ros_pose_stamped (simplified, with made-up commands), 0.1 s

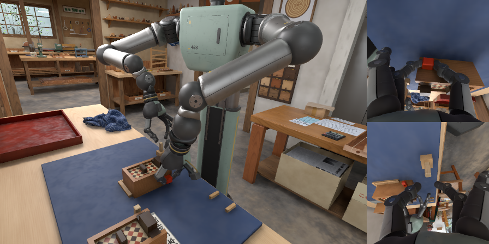R 404 -27 102, 9 42 -90, -96 29 4, 27, tips 0 -23 144, 23 101 131, 0 21 147, -23 99 132. L 536 120 45, -13 -33 -94, 96 -29 -3, 17, tips 0 18 144, 23 -80 145, 0 -16 146, -23 -82 144. Base. Camera 967 450 460, -78 -51 -37, -56 82 5
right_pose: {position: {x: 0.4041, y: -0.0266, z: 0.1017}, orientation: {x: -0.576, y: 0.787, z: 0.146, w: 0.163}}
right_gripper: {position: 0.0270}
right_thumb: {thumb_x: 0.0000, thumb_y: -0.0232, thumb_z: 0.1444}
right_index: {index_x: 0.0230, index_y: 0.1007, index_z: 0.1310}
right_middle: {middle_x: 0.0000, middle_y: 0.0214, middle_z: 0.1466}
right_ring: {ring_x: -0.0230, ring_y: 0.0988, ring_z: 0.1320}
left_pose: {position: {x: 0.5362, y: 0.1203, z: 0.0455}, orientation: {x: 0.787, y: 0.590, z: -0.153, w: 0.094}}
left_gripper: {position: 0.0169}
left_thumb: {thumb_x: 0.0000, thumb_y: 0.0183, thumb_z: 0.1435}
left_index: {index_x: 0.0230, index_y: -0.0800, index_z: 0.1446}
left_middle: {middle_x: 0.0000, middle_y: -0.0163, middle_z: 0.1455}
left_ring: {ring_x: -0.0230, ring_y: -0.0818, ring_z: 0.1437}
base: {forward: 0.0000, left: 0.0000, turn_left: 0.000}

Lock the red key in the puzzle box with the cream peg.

right_pose: {position: {x: 0.3983, y: -0.0313, z: 0.0998}, orientation: {x: -0.577, y: 0.787, z: 0.148, w: 0.163}}
right_gripper: {position: 0.0272}
right_thumb: {thumb_x: 0.0000, thumb_y: -0.0227, thumb_z: 0.1438}
right_index: {index_x: 0.0230, index_y: 0.1026, index_z: 0.1292}
right_middle: {middle_x: 0.0000, middle_y: 0.0211, middle_z: 0.1461}
right_ring: {ring_x: -0.0230, ring_y: 0.1013, ring_z: 0.1300}
left_pose: {position: {x: 0.5363, y: 0.1203, z: 0.0447}, orientation: {x: 0.787, y: 0.590, z: -0.154, w: 0.094}}
left_gripper: {position: 0.0022}
left_thumb: {thumb_x: 0.0000, thumb_y: -0.0079, thumb_z: 0.1302}
left_index: {index_x: 0.0230, index_y: -0.0796, index_z: 0.1448}
left_middle: {middle_x: 0.0000, middle_y: 0.0239, middle_z: 0.1205}
left_ring: {ring_x: -0.0230, ring_y: -0.0822, ring_z: 0.1436}
